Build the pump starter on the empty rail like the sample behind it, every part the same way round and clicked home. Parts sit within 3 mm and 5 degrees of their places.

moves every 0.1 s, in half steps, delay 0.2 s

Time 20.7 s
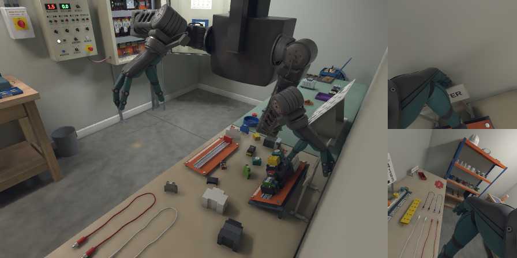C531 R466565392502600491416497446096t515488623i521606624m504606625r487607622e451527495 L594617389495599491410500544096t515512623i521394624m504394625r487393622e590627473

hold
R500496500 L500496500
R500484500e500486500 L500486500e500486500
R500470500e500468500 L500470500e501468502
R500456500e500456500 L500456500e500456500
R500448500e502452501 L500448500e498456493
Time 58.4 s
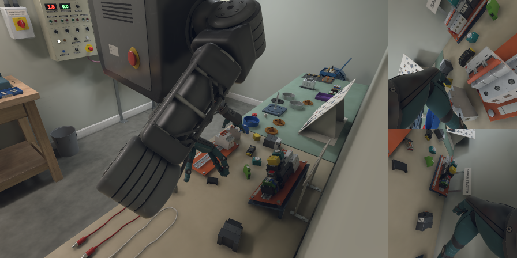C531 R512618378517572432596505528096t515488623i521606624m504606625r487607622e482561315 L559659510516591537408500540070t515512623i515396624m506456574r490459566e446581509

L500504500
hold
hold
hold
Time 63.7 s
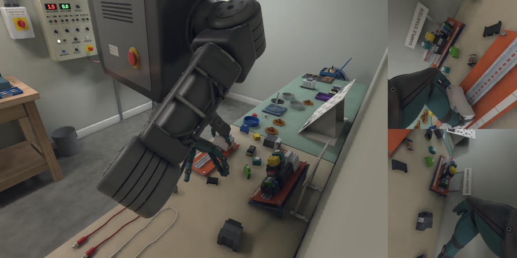C531 R512618378517572432596505528096t515488623i521606624m504606625r487607622e482561315 L538655479517590539422488562052t515498625i515406627m506455564r490457556e432581508

L496500505
L496500507499500498500
L496500507496500493500
L496502507491500489500
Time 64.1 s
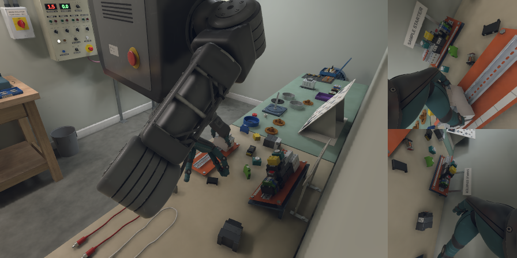C531 R512618378517572432596505528096t515488623i521606624m504606625r487607622e482561315 L538655479518590539422488562052t515498625i515406627m506455564r490457556e432580509

L496506507491500489500
L496508505491500489500
hold
hold
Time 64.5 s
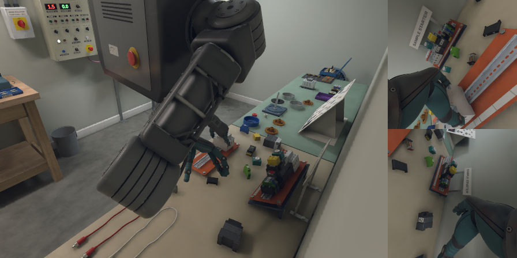C531 R512618378517572432596505528096t515488623i521606624m504606625r487607622e482561315 L537656480524591534422497562052t516498625i515406627m506455564r490457556e428579510

hold
L501512502t501457493i503540497m500500499
L501520502t502450490i504547495
L499526504t503448489i504547494
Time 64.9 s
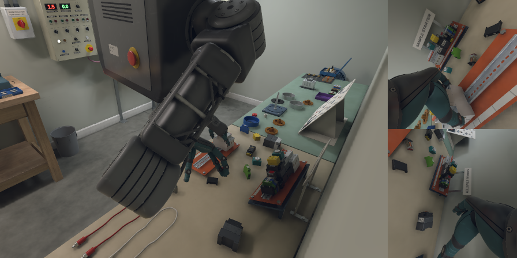C531 R512618378517572432596505528096t515488623i521606624m504606625r487607622e482561315 L537656480526591532422500562052t515498624i514407627m506455563r490457556e427579510

L498532506i504548494
hold
hold
L500528508
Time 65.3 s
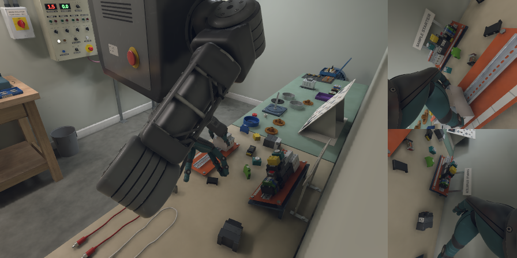C531 R512618378517572432596505528096t515488623i521606624m504606625r487607622e482561315 L537657480526591532422501562052t513498624i513407626m506455563r490457556e427580509

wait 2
L500518506
L500508506
L501500504
L501492502500500500500
L502492501
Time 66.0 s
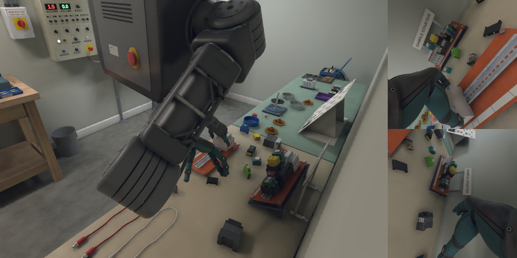C531 R512618378517572432596505528096t515488623i521606624m504606625r487607622e482561315 L537656480526591532422500562051t514498624i514407626m506455563r490457556e427580509

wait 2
L502496501t501474499i501526501
Lt499500500i499500500
L502498501t500502500i500498500
Lt500503500i500496500
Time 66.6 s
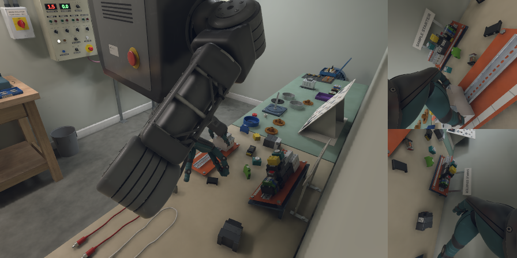C531 R512618378517572432596505528096t515488623i521606624m504606625r487607622e482561315 L537656480526591532421500562052t515498625i515406627m506455563r490457556e427579509

Lt499511499i500493498m500501503r500501502
Lt499513498i500493498m500501506r500501505
L498496501t500508499i500493498r500501506
L498486501t500501500m500500506r500501506
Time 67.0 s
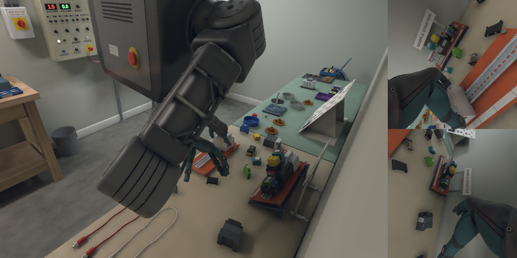C531 R512618378517572432596505528096t515488623i521606624m504606625r487607622e482561315 L537655480526591532422501562063t515507624i515402626m506456564r490458557e427579509

L498470499t500497501i500499500m500500506r500501505
L497454497i500502501r500501504
L495438496
L497428497m500500501e493478525
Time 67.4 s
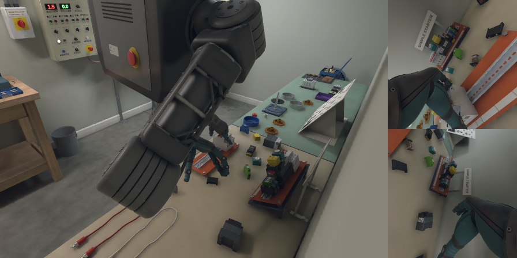C531 R512618378517572432596505528096t515488623i521606624m504606625r487607622e482561315 L537651480526591532422500562069t515510624i515396624m506457572r490459564e426578511

L499422498
L500420500
L500424500
L500434500
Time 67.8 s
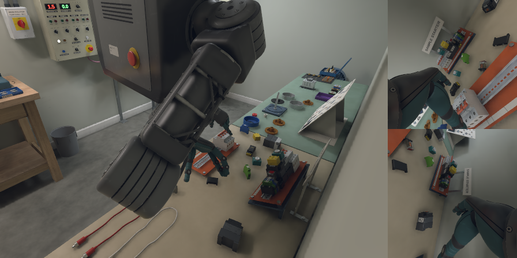C531 R512618378517572432596505528096t515488623i521606624m504606625r487607622e482561315 L536636480526591533422500562066t515509624i515399625m506457574r490460566e425573516

L500454500
L500470500
L500486500
hold
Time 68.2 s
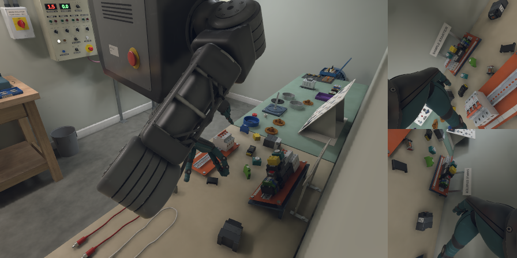C531 R512618378517572432596505528096t515488623i521606624m504606625r487607622e482561315 L536623480526591532422500562066t515509624i515399625m506457574r490460566e425570519

hold
hold
B502500500
B504501500
B506501500
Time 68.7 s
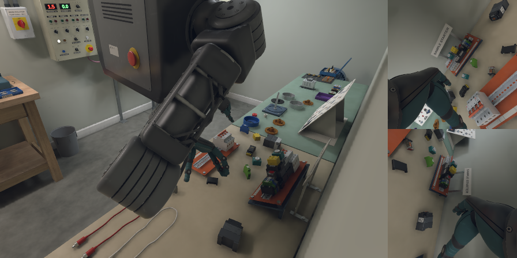C531 R512618378517572432596505528096t515488623i521606624m504606625r487607622e482561315 L536622480526591532422500562066t515509624i515399625m506457574r490460566e425570519

B508501500
B510502500
B512502500
B513501500
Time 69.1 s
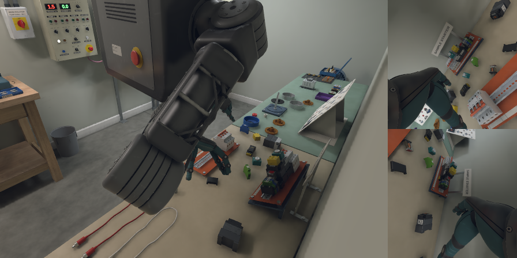C531 R515618381517572432596505528096t515488623i521606624m504606625r487607622e484561317 L539622483526591532422500562066t515509624i515399625m506457574r490460566e427570522

B513502500
B513502500
B513502500
B513502500
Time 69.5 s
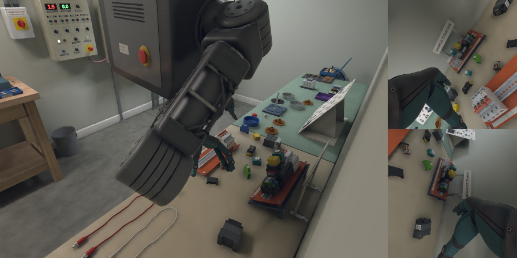C531 R518618385517572432596505528096t515488623i521606624m504606625r487607622e488561322 L542622488526591533421500562066t515509624i515399625m506457574r490460566e430570526

B512502500
B510501500
B509501500
B507501500
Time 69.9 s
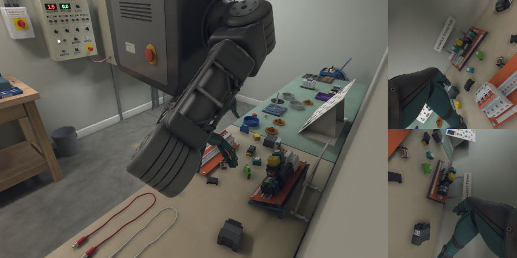C531 R521618389517572432596505528096t515488623i521606624m504606625r487607622e491561326 L545622491526591532422500562066t515509624i515399625m506457574r490460566e434570530

B505501500
hold
hold
hold
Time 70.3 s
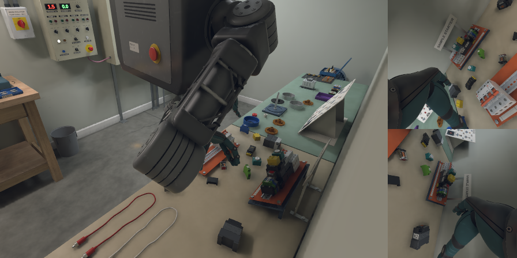C531 R523618390517572432596505528096t515488623i521606624m504606625r487607622e493561327 L546622493526591532422500562066t515509624i515399625m506457574r490460566e435570532

L501500498
L506498487496498501500
L514492464485492500500
L524486442477486500500e519542462
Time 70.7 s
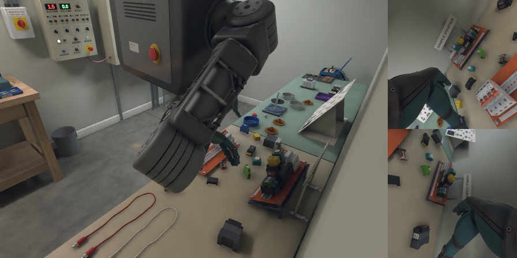C531 R523618390517572432596505528096t515488623i521606624m504606625r487607622e492561327 L547622491525592531421502561066t515509624i515399625m506457574r490460566e435571531

L532478424469480500500e524556442
L535470412461474499500e528562429
L535462410456470502500e529562419
L534460416455470504500e529558412
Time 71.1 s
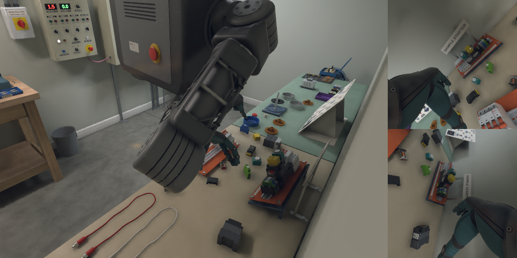C531 R523618390517572432596505528096t515488623i521606624m504606625r487607622e492561327 L553618476522596514413513548066t515509624i515399625m506457574r490460566e440581521

L531460428457470505500e524550413
L524464444461472506500e518538422
L517470461470478504500e513526437
L510480478481486503500e507516458
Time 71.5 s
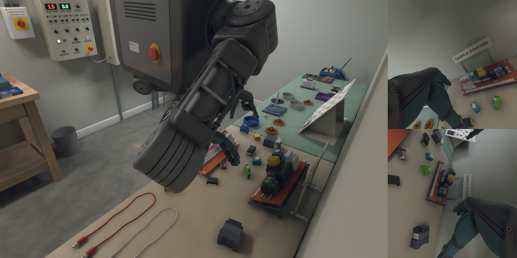C531 R523618390517572432596505528096t515488623i521606624m504606625r487607622e492561327 L559609460518598488405520523066t515509624i515399625m506457574r490460566e446592503

L505492491491494502500
hold
hold
hold
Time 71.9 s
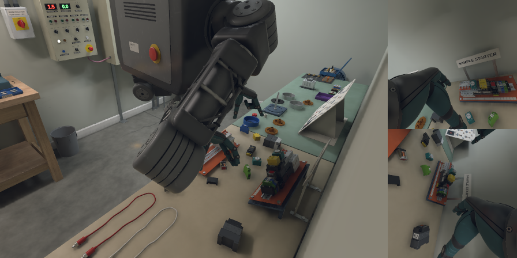C531 R523618390517572432596505528096t515488623i521606624m504606625r487607622e492561327 L560607457518596480403521515066t515509624i515399625m506457574r490460566e447594497

hold
B500500503
B500500507
B500500511
B500500515
B500500519
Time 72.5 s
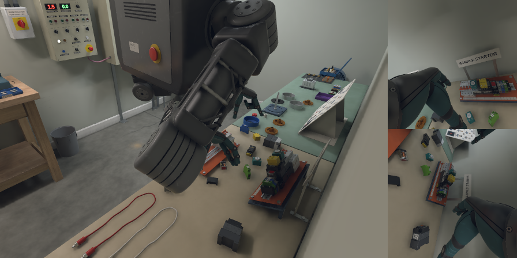C531 R523618391518572432595505530096t515488623i521606624m504606625r487607622e494561327 L560607458518597481403521514066t515509624i515399625m506457574r490460566e446594497

B500500524
B500500528
B500500532
B500500536
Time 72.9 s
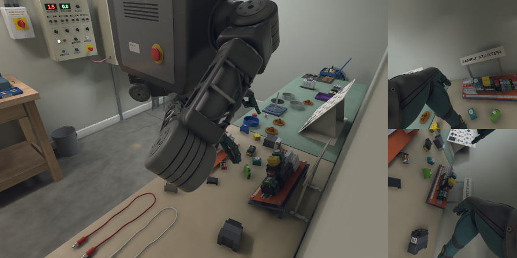C531 R525618394522572434593505536096t515488623i521606624m504606625r487607622e500561328 L557607463519597482402521507066t515509624i515399625m506457574r490460566e441594494

B500500540
B500500544
B499500548
B499500551
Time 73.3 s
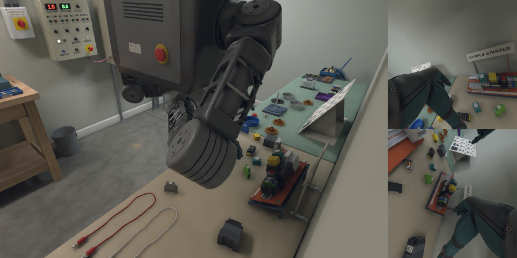C531 R527618398529572436589505545096t515488623i521606624m504606625r487607622e511561331 L552607470521596484402521497066t515509624i515399625m506457574r490460566e432594489

B499500554
B500500558
B499500561
B499500564
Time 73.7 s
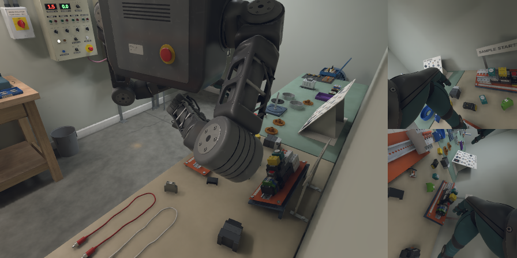C531 R530618404538572441581505558096t515488623i521606624m504606625r487607622e524561336 L544607480523596487404521482066t515509624i515399625m506457574r490460566e422594479

B499500567
B499500571
B499501573
B499501575
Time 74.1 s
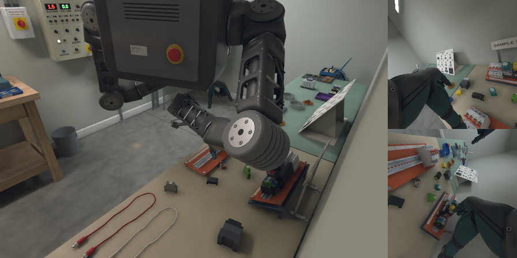C531 R532618413549572450568505573096t515488623i521606624m504606625r487607622e540561345 L531607490525596492409521464066t515509624i515399625m506457574r490460566e411594466

B499500577
B499500580
B499501582
B498502584
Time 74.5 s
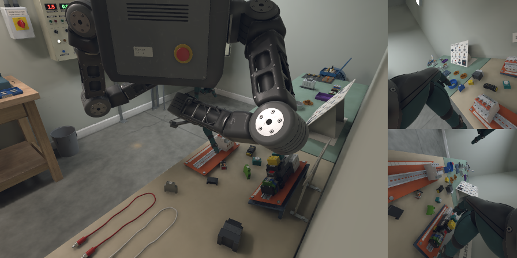C531 R532618424559572462551505586096t515488623i521606624m504606625r487607622e555561359 L514607498526596498419521445066t515509624i515399625m506457574r490460566e402594448

B498502585
B498501586
B499501587
B499502589
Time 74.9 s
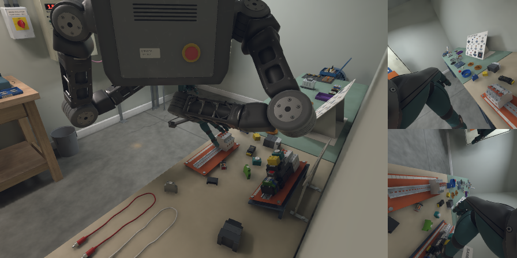C531 R528618436567572479525505597096t515488623i521606624m504606625r487607622e567561378 L490607503526596505438521425066t515509624i515399625m506457574r490460566e397594426

L500500500500500500500 B499502590
B499502590
B499502590
B499502590
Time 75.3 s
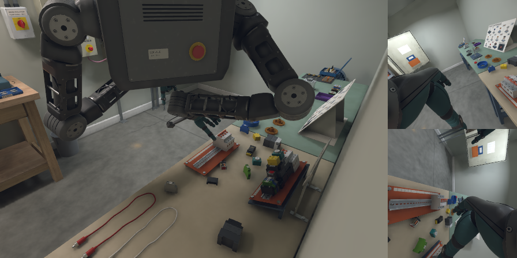C531 R522618445570572495502505600096t515488623i521606624m504606625r487607622e574561401 L470607501524596511456521412066t515509624i515399625m506457574r490460566e397594403

B499502591
B499502590
L500500500 B499502590
B500502589
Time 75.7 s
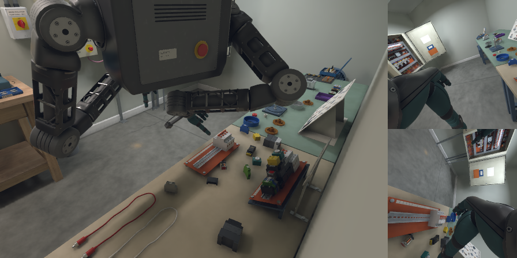C531 R513618454568572514476505597096t515488623i521606624m504606625r487607622e574561425 L448607495521596517481521404066t515509624i515399625m506457574r490460566e404594381

B500502588
B500502587
B500502586
B500502585
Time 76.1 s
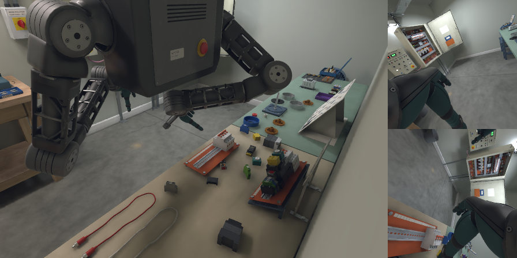C531 R500618461562572533449505586096t515488623i521606624m504606625r487607622e569561448 L426607481515596522510521403066t515509624i515399625m506457574r490460566e415594361

B500502583
B501502581
B501502579
B500501577
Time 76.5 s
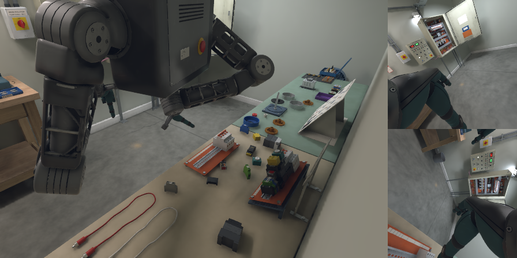C531 R490618463553572545431505573096t515488623i521606624m504606625r487607622e558561467 L413607467510596525530521407066t515509624i515399625m506457574r490460566e430594346

B500501575
B501501572
B501501569
B500501566
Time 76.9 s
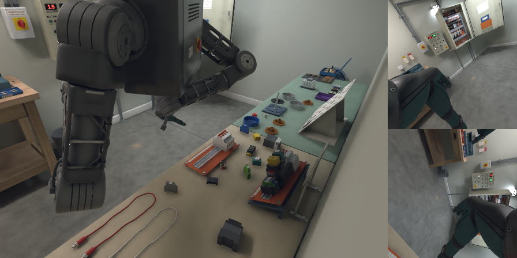C531 R479618464542571556417505555096t515488623i521606624m504606625r487607622e544561483 L403607450504596526550521416066t515509624i515399625m506457574r490460566e446594336

B500501563
B501500560
B501500557
B500501554
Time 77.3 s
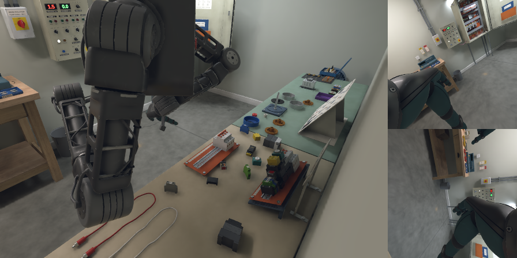C531 R469618462530572563408505539096t515488623i521606624m504606625r487607622e530561493 L398607435499596526565521427066t515509624i515399625m506457574r490460566e461594331

B500501550
B501500546
B501500542
B500500539
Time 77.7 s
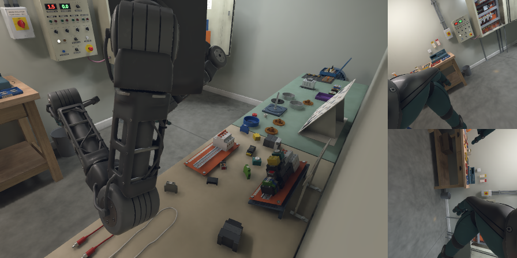C531 R461618460519572567403505522096t515488623i521606624m504606625r487607622e518561500 L395607420494596526577521439066t515509624i515399625m506457574r490460566e474594329

B500500535
B500500531
B500500526
B500500522
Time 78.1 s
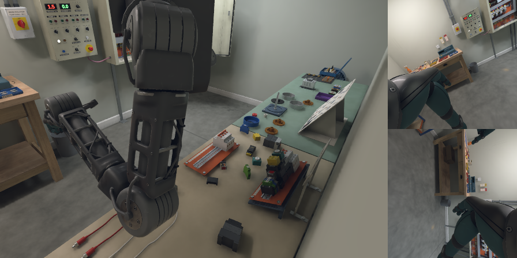C531 R456618458512572569401505513096t515488623i521606624m504606625r487607622e509561503 L395607412492596525582521447066t515509624i515399625m506457574r490460566e483594329

B500500518
B500500514
B500500510
B500500506
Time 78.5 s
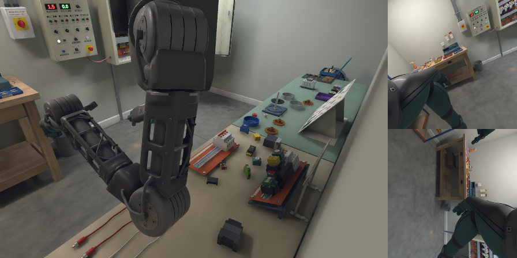C531 R454618456508572569400505507096t515488623i521606624m504606625r487607622e504561505 L395607407490596525585521452066t515509624i515399625m506457574r490460566e488594329

hold
B500500503
B500500507
B500500512
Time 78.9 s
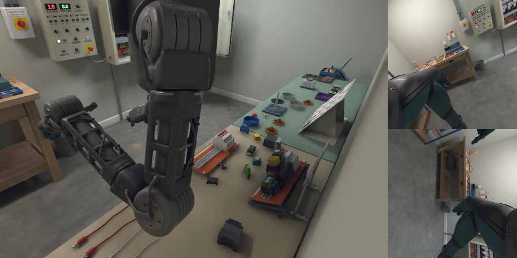C531 R453618456507572569400505505096t515488623i521606624m504606625r487607622e503561505 L396607406490596524586521454066t515509624i515399625m506457574r490460566e489594329

B500500516
B500500520
B500500524
B500500528
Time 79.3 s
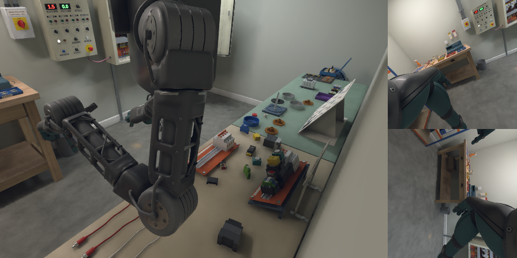C531 R452618455504572570400505501096t515488623i521606624m504606625r487607622e499561506 L396607402489596524588521457066t515509624i515399625m506457574r490460566e493594330

B500500533
B501500537
B501500540
B500501544
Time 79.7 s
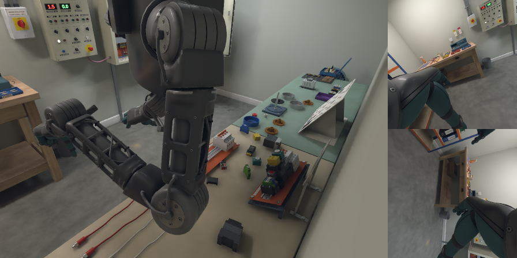C531 R448618452498572570400505493096t515488623i521606624m504606625r487607622e490561507 L397607395487596523591521465066t515509624i515399625m506457574r490460566e500594331

B500501548
B501500551
B501500554
B500500558
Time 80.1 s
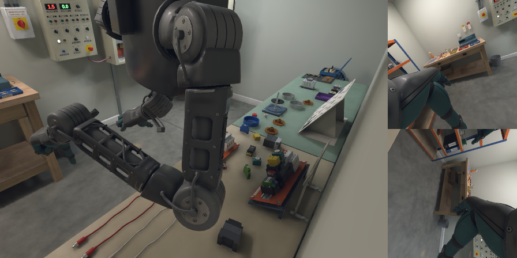C531 R444618447489572569402505480096t515488623i521606624m504606625r487607622e477561507 L401607384484596521595521477066t515509624i515399625m506457574r490460566e512594335

B500500561
B501500564
B501500567
B501500570
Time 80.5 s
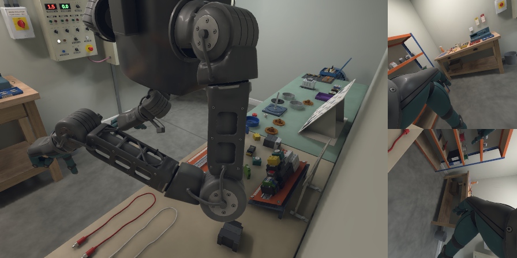C531 R438618441477572566407505463096t515488623i521606624m504606625r487607622e460561505 L407607371481596518598521494066t515509624i515399625m506457574r490460566e525594341

B501500573
B502500575
B502500577
B501500579
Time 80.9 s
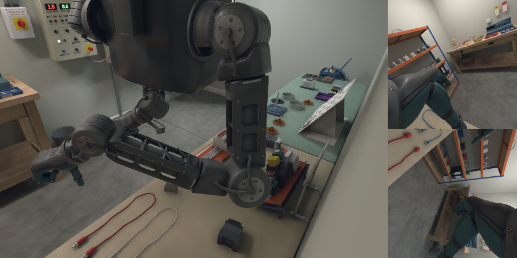C531 R433618430462572559418505442096t515488623i521606624m504606625r487607622e441561499 L419607355477596513596521517066t515509624i515399625m506457574r490460566e539594352

B501499582
B502499584
B502500585
B502499586
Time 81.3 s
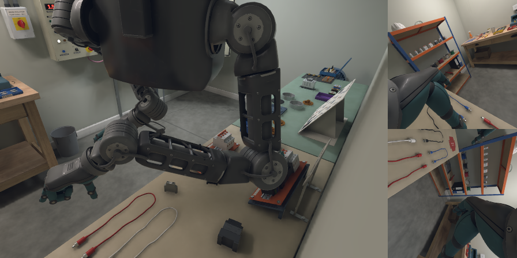C531 R430618420451572550432505427096t515488623i521606624m504606625r487607622e422561487 L432607343475596508591521536066t515509624i515399625m506457574r490460566e551594368

B501499587
B502499588
B502499589
B502498590
